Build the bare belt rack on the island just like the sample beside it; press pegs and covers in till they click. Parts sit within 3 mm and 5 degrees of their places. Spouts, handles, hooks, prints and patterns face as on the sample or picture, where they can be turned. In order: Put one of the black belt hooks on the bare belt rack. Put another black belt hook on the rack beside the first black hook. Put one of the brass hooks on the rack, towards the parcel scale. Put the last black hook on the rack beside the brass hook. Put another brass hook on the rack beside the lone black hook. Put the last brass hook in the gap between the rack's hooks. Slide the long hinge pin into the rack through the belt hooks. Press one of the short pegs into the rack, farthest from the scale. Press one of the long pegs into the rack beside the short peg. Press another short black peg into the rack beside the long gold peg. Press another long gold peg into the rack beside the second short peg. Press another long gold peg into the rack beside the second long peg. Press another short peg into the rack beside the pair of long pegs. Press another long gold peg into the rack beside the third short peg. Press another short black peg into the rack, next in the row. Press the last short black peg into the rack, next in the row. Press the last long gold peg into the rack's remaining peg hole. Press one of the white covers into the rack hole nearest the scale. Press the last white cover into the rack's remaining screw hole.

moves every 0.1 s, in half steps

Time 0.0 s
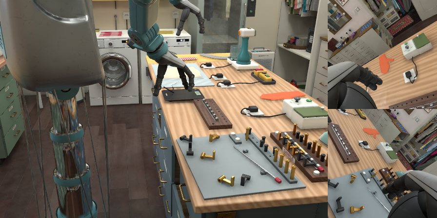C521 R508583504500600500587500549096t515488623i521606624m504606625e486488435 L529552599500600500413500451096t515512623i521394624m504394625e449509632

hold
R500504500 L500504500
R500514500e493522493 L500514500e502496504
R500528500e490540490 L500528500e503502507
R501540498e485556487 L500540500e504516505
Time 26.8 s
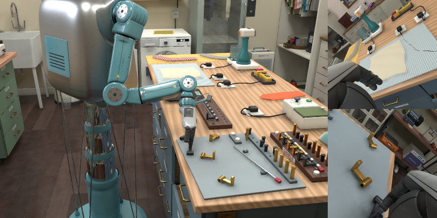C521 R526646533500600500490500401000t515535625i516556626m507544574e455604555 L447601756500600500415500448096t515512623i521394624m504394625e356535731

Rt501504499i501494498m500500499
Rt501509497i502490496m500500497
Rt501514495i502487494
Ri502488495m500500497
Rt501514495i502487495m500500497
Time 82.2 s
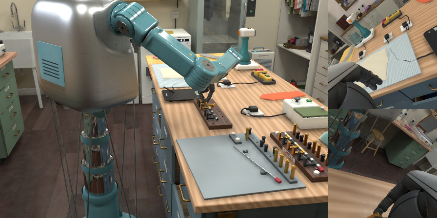C521 R547627601500600500412500547000t516536624i517553625m506546563e534578533 L448601727500600500415500448096t515512623i521394624m504394625e358536702

R501502537500462500500
R501504537500462500500
R499504539501464498500
R499508539501464498500
R499514536498464499500
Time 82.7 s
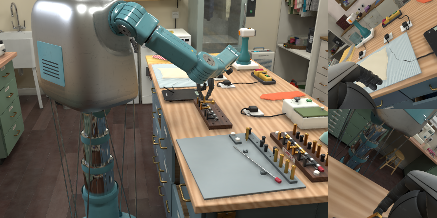C521 R547628612500600500401500514000t516536624i517553625m506546563e536577552 L448601727500600500415500448096t515512623i521394624m504394625e358536702

R500520534498464499500
R500528534500468500500
R500536524500476500500
R500540514501486498500
R501526506501494498500
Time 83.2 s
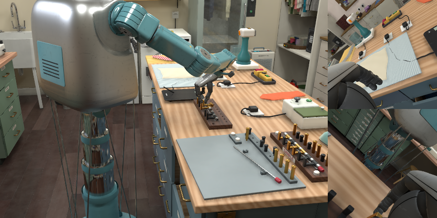C521 R547635619499600500401499490000t516536624i517553625m506546563e534576568 L448601727500600500415500448096t515512623i521394624m504394625e358536702

hold
R500500500
hold
hold
R502504501500504500500
R503510502500506500500
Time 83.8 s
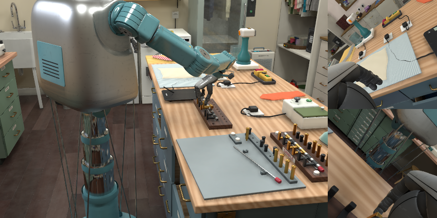C521 R547638619500600500401500489000t516536624i517553625m506546563e534576569 L448601727500600500415500448096t515512623i521394624m504394625e358536702

R500514503
R499514502
R500516500
R501516498
R500514500
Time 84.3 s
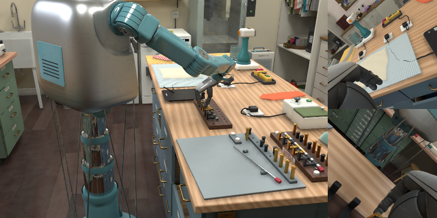C521 R547642619500600500400500491000t516536624i517553625m506546563e532577571 L448601727500600500415500448096t515512623i521394624m504394625e358536702

R500512500
R500508500
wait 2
Rt502510497i501491497
Rt500503499i500497499
Rt500499500i500501500
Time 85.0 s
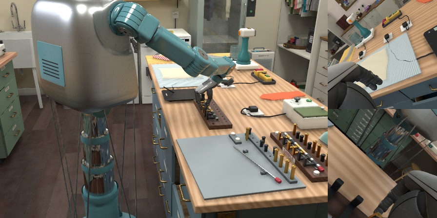C521 R547643619500600500400500491000t516535624i517554626m506546563e532577571 L448601727500600500415500448096t515512623i521394624m504394625e358536702

Rt500499500i500501500
Rt500498500i500502500
Rt500498500i500502500
Rt500494500i499507499m500500502
Ri499508499m500501504
Rt500497500i499507500m500499505
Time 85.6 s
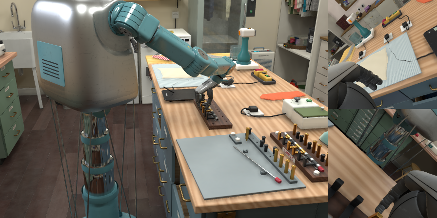C521 R547644619500600500400500491009t516529624i516561625m506546565e532577571 L448601727500600500415500448096t515512623i521394624m504394625e358536702

Rt499500500m500498508
R500498500m500497505
R500480500m500499504
R500460500t500497500i499503500m500500502
R502438501t500491500i499509500m500500502
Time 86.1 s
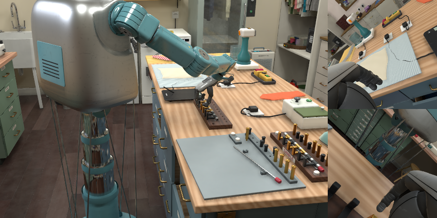C521 R547639619500600500400500491011t515529624i516565625m506543572e533577569 L448601727500600500415500448096t515512623i521394624m504394625e358536702

R503424500t500486500i499514500m500500502e523478475
R500430500t500483500i500516500e525472478
R498448499t500483500i500516500e520472485
R498472499
hold
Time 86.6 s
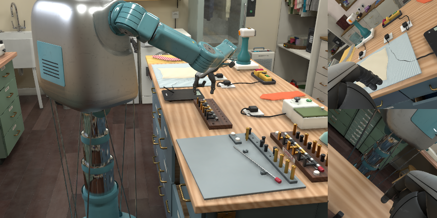C521 R547624619500600500400500491044t515506624i515587626m506543574e538571565 L448601727500600500415500448096t515512623i521394624m504394625e358535702

hold
hold
hold
Rt500498500i500503500
Rt500493501i500508500
Rt500488500i500513499
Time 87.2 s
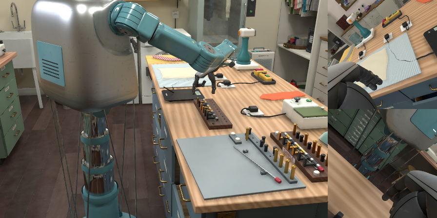C521 R547624619500600500400500491055t515499625i515595626m506543574e538571565 L448601727500600500415500448096t515512623i521394624m504394625e358536702

Rt500487499i500513498
Rt500491498
hold
hold
hold
hold
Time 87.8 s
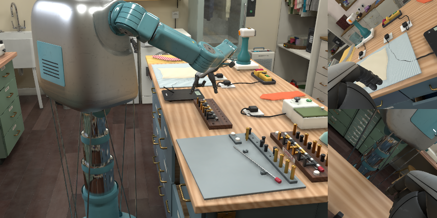C521 R547624619500600500400500491071t515488623i515606624m506543574e538571565 L448601727500600500415500448096t515512623i521394624m504394625e358536702

B500499494
B499497483
B497494470
B496491459
R501500498 B496489450
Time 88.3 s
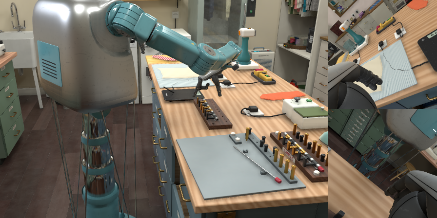C521 R551624606500600500400500499071t515488623i515606624m506543574e537571553 L461601722500600500411500455096t515512623i521394624m504394625e369536705

B495488442
B494486435
B493485429
B493485426
B493485425
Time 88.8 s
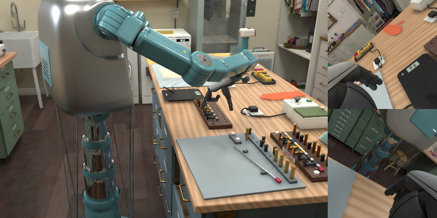C521 R555624565500600500403500525071t515488623i515606624m506543574e528571517 L498601700500600500402500479096t515512623i521394624m504394625e405535707

B493485426
B493485429
B494486434
B494488441
B495490449
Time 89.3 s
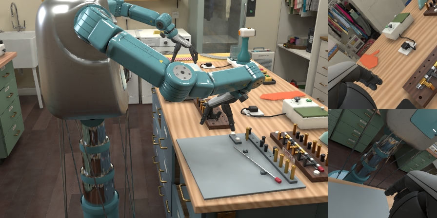C521 R549624526500600500412500548071t515488623i515606624m506543574e509571484 L527601671500600500400500504096t515512623i521394624m504394625e440535700

B497491459
B498493470
B498496481
hold
hold
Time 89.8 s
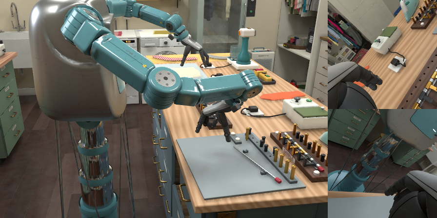C521 R542624507500600500419500558071t515488623i515606624m506543574e499571473 L538601654500600501401500516096t515512623i521394624m504394625e453535694

hold
hold
hold
hold
hold
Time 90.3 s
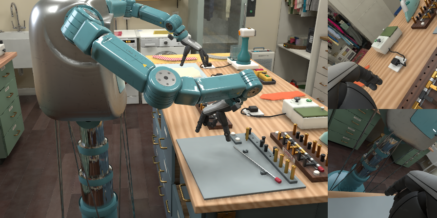C521 R542624508500600500419500558071t515488623i515606624m506543574e500571473 L538601654500600500401500516096t515512623i521394624m504394625e453536694

hold
hold
hold
hold
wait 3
R506500499500506500500t500506502i500499501
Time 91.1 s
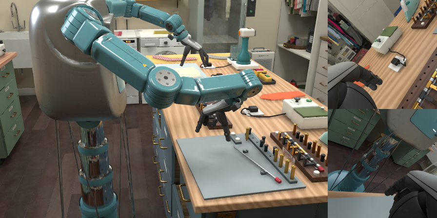C521 R542624508500600500419500558071t515488623i515606624m506543574e500571473 L538601654500600500401500516096t515512623i521394624m504394625e453536694

R510500500500516500500t500513502i500493502
R516502499500526500500t500515500i500488501
R522504496500532500500t500512497i500488500
R525502496500536500500t500509493i500492498
R526502498500538500500t500510486i500491490
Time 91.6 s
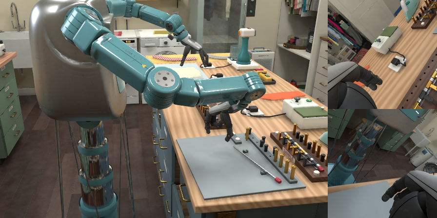C521 R547625508500600500437500578043t515508620i515589624m506543574e499571473 L538601654500600500401500516096t515512623i521394624m504394625e453536694

R526502498500538500500t501509485i501488482
R527502497500536500500t501510489i501490485
R525502496501536498500t501512495i501491492
R525502496500538497500t501510498i501490498
R525502496498538499500t501510500i501489500
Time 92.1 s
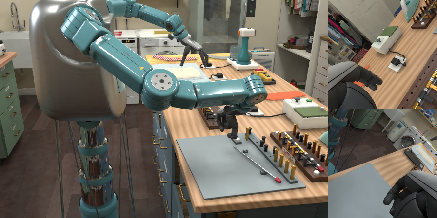C521 R554625507500600500468500595017t517525606i517570608m506543574e498572471 L538601654500600500401500516096t515512623i521394624m504394625e453536694

R527502497500538500500t500498500i500500499
R526502498500538500500t500499499i500499499m500500498
R524502497500536500500t500497500i501496500m500501500
R524502497501536498500t500502500i500496501
R527502497501538498500t501504500i501496500m500500501
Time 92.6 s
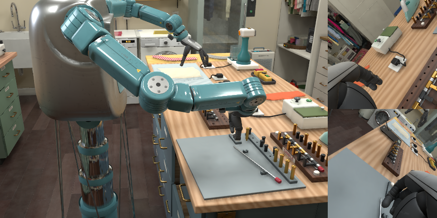C521 R561626506500600500502500600014t517525607i517565608m506544574e496573469 L538601654500600500401500516096t515512623i521394624m504394625e453536694

R527502497500538500500i500498500
R526502498500536500500t501504500
R524504497498536499500t500499500
R525502496498538499500t500502499i501496499m500500498
R525502496500538500500t500499500i500499500m500501500
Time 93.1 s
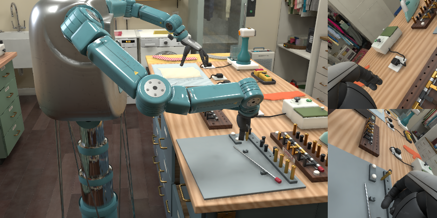C521 R568626505500600499537501593009t518529606i518562607m506543573e493575468 L538601654500600500401500516096t515512623i521394624m504394625e453536694

R527502497501538498500t500503499i500497499m500500499e494500491
R526502498501536498500t500501500i499502500m500500501
R524502497500536500500
R524506497500538500500t500500501
R526508498500538500500
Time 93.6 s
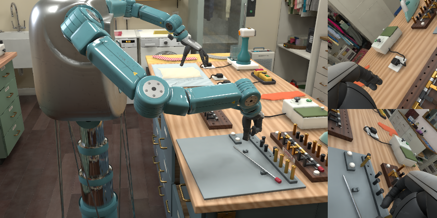C521 R575627504500600500566500575008t518530606i518564607m506544574e492576467 L538601654500600500401500516096t515512623i521394624m504394625e453535694

R526512498500536500500
R524516497498536499500
R524522497498536499500
R524530497500534500500
R521546498500532500500
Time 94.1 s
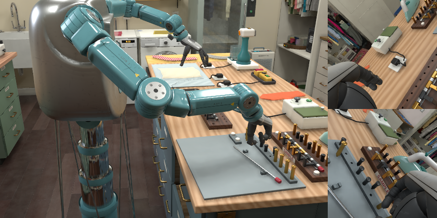C521 R582633504499600500587501549008t518530607i518564607m506544574e493578471 L538601654500600500401500516096t515512623i521394624m504394625e453535694

R520560497498528499500
R511562498498518499500
R506550499501508498500
R501528498
R500510500
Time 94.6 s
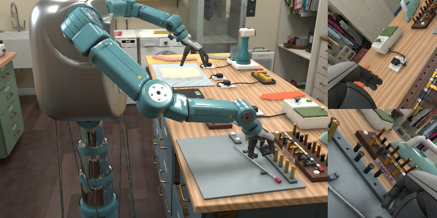C521 R584646503500600500592500539008t518530607i518564607m506544574e494581477 L538601654500600500401500516096t515512623i521394624m504394625e453535694

R500502500498500499500
R500500500
hold
R500502500
R498518499500502500500
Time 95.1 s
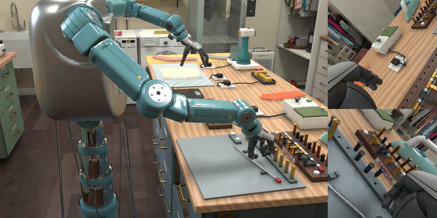C521 R584646503500600500592500539008t518530607i518564607m506544574e494581477 L538601654500600500401500516096t515512623i521394624m504394625e453535694

R497536498
R498544496500502500500
R500538497
R500522500
R500508500
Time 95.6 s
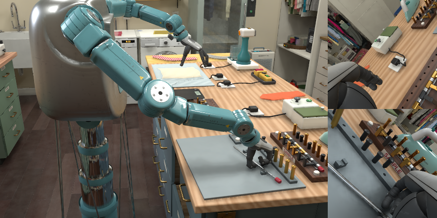C521 R583655503500600500593500538008t518530607i518564607m506544574e495582482 L538601654500600500401500516096t515512623i521394624m504394625e453535694

hold
hold
Rt500503500i500498501
Rt500505500i501495501
Ri501495500
Ri501494500
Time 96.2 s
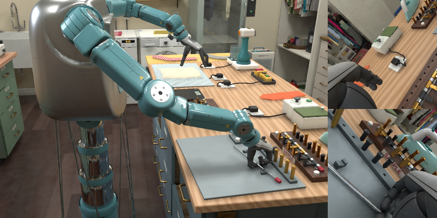C521 R583655503500600500593500538002t518535607i519559608m506544574e495582482 L538601654500600500401500516096t515512623i521394624m504394625e453535694

Ri500494500
Rt500501500i500495500
Rt500502500i501494500
Rt500503499i501495499
Rt500499499i500499499
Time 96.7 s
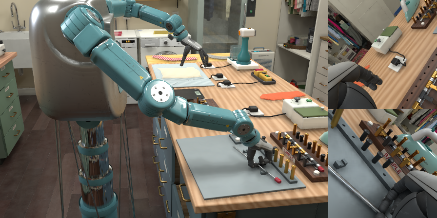C521 R583655503500600500593500538000t518536607i519553609m506544574e495582482 L538601654500600500401500516096t515512623i521394624m504394625e453535694

Rt500501498i500498498m500500499
R500502500m500500497
Rt501503499i501497499
Rm500500497
Rm500500497
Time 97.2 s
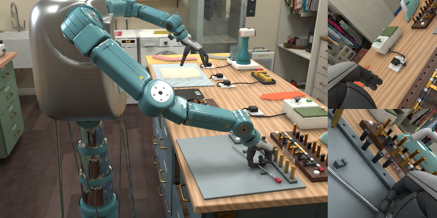C521 R583655503500600500593500538000t518536606i520553608m506544570e495582482 L538601654500600500401500516096t515512623i521394624m504394625e453535694

Ri500497498m500500497
Rt500503499m500500497 L501500498t500498501i500502501m500503500
R500498500m500500497 L512504486500502500500t500496501i500505501m500505500
R500492500 L524508473500506500500m500505500
R500486500 L540514457500508500500t500494501i500506500m500505500
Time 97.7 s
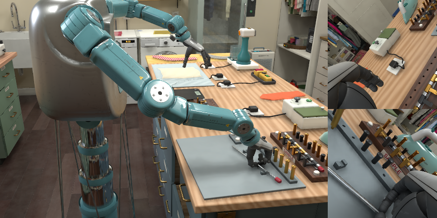C521 R583654503500600500593500538000t518537606i519553608m507544566e495582482 L541602651500600500402500519094t515508624i521400625m504399625e456536693

R500482500 L550518447500510500500t500494500i500505500m500505500
R501478498 L556518442500512500500t500495500i500505500m500505500
R500474500 L556518442500512500500t500496500i500505500m500505500
R500466500 L553522442498510499500t500495500i500505500m500505500
R499458502 L548528446498510499500t500495500i500505500m500505500
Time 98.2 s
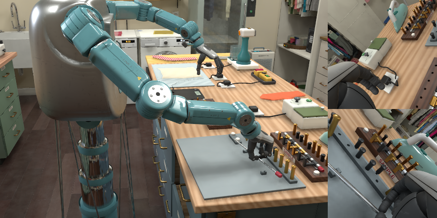C521 R583648503500600499593500538000t518537606i519553608m507544566e493582478 L554607637499600500404500528078t515501624i521408625m504406625e474539683

R496440512502502501500 L542536454500508500500t500495500i500505500m500505500
R492428526502504501500 L537542462501506498500t500495500i500505500m500505500
R484430547500508500500 L528548471500506497500t500495500i500505500m500505500
R477442564500512500500 L519550479t500495500i500505500m500505500
R471458582500514500500 L511552488500502500500t500496500i500505500m500505500
